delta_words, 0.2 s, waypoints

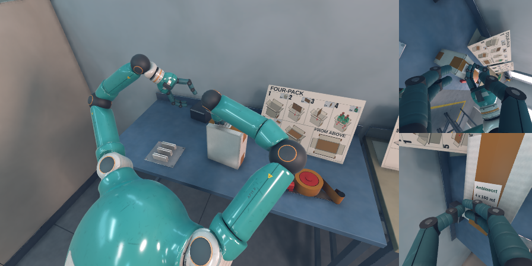R 76 537 748, 24 74 63, -25 67 -70, 0, tips 0 -9 143, 12 2 145, -12 5 145. L -71 446 770, 70 71 12, 70 -71 11, 50, tips 0 34 145, 12 -33 146, -12 -33 146. Base. Camera 1624, -4 64 76, 100 5 0

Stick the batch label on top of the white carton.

R left 2 down 22 away 2 tipaway 0 open 1t500498502i500502501m500501502 L right 1 down 1 tipaway 0t500500500i500500500m500500500 B500500500
